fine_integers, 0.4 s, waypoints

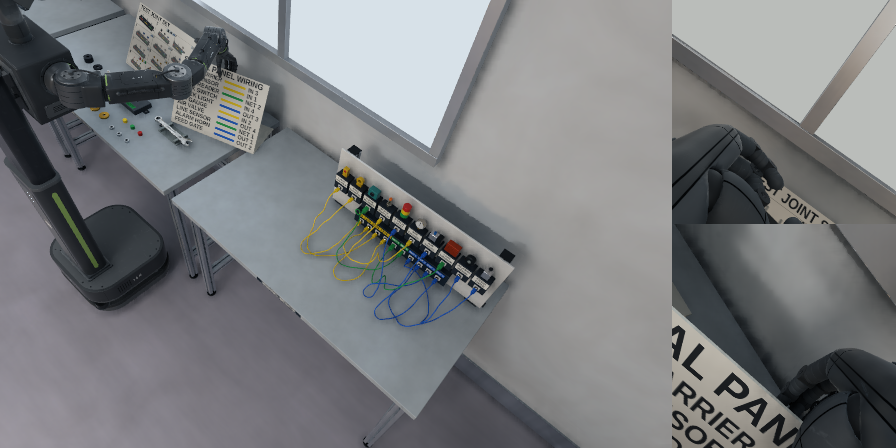R 662 -193 252, -23 -7 -97, 93 28 -24, 37, tips 13 15 105, 18 64 106, 3 64 106, -11 65 102, -24 67 92. L 506 401 389, 56 -79 -26, -82 -57 0, 14, tips 14 -21 91, 14 -58 91, 5 -37 62, -8 -33 56, -18 -33 50. Base. Camera -357 -1484 1390, 52 31 -79, 64 -76 13
66237,-19321,25176,-17764,-24017,2932,3665,1284,1508,10471,1771,6424,10558,341,6443,10575,-1054,6494,10224,-2350,6659,9166,50633,40050,38936,18874,-9810,14477,1414,1386,-2084,9083,1411,-5819,9136,472,-3697,6242,-806,-3349,5565,-1791,-3258,5000,0,0,0

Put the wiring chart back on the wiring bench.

65374,-19535,23335,-17747,-24008,2920,3686,1291,1479,10475,1792,6456,10579,338,6460,10579,-1055,6478,10222,-2345,6645,9167,50634,40054,38933,18889,-9808,14465,1427,1388,-2078,9085,1415,-5889,9128,470,-3701,6239,-809,-3342,5565,-1754,-3268,4941,-10,0,0
